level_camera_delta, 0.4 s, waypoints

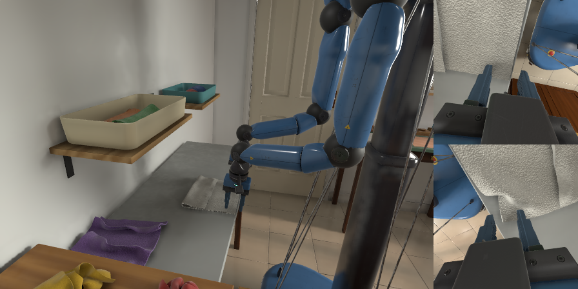R 108 544 999, -9 100 -1, -90 -7 44, 37. L 79 548 808, -6 100 7, 97 7 -22, 44. Base. Camera 577, 1 35 94, 100 -2 0

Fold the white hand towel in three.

R500519500501500498500 L498515499498500498500 B500500500
